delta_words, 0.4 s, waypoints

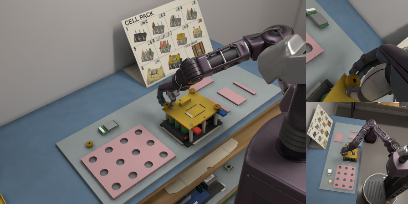R 17 738 857, 0 100 -1, -74 1 68, 18, tips 12 24 104, 20 54 105, 5 54 105, -8 36 47, -18 35 43. Base. Camera 1708, -3 65 76, 100 4 0

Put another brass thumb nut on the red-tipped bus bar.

R right 0 open 14t500492500i500508500m500508500r500500502l500500502 B500500500
